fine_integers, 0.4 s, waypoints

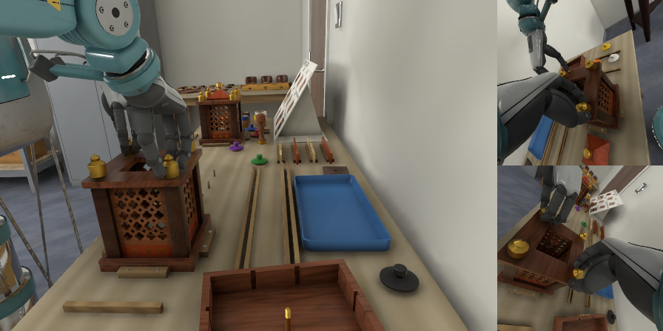R 428 -53 998, 0 -1 -100, 28 96 -1, 25, tips 15 28 124, 24 67 126, 6 68 125. L 316 61 996, 0 1 -100, -64 77 1, 16, tips 15 -31 124, 24 -62 125, 6 -63 125. Base. Camera 590 -494 1153, -9 94 -34, 100 8 -5
42795,-5327,99780,4511,31049,-192,2473,1487,2768,12402,2407,6682,12583,639,6800,12509,31560,6081,99596,10623,-29562,-103,1631,1481,-3123,12394,2439,-6239,12479,584,-6269,12477,0,0,0

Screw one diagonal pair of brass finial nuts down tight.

43034,-5298,99869,-7725,30423,-96,2609,1487,2673,12401,2405,6699,12581,637,6793,12505,31583,6082,99651,10626,-29561,-105,170,1573,-4849,11786,2195,-5280,12183,574,-5507,12154,-10,17,-1
